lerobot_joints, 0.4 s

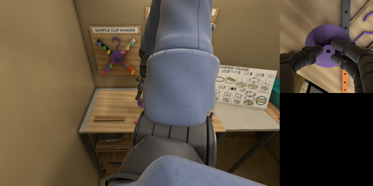R joints -9 136 -59 124 -12 11 -128, 304 -769 934, 2 1 -100, -54 -84 -2, 15, tips 0 -18 176, 15 18 178, -15 20 178. Torso joints 722. Base. Head -70 37. Camera 96 -105 1551, 27 -74 -62, -94 -34 0
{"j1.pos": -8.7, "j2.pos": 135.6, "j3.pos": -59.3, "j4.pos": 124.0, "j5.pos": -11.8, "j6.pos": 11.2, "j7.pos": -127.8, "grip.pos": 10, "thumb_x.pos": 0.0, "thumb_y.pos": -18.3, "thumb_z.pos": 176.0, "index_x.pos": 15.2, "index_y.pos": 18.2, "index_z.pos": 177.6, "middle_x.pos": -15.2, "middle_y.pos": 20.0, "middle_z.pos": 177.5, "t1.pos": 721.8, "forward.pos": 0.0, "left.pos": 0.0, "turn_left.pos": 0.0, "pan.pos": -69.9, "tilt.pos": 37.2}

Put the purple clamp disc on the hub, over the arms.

{"j1.pos": -6.4, "j2.pos": 135.5, "j3.pos": -68.2, "j4.pos": 123.3, "j5.pos": -7.8, "j6.pos": 11.6, "j7.pos": -131.6, "grip.pos": 0, "thumb_x.pos": 0.0, "thumb_y.pos": -7.3, "thumb_z.pos": 171.9, "index_x.pos": 15.2, "index_y.pos": 10.8, "index_z.pos": 175.1, "middle_x.pos": -15.2, "middle_y.pos": 12.1, "middle_z.pos": 175.2, "t1.pos": 720.9, "forward.pos": 0.0, "left.pos": 0.0, "turn_left.pos": 0.0, "pan.pos": -69.8, "tilt.pos": 37.3}
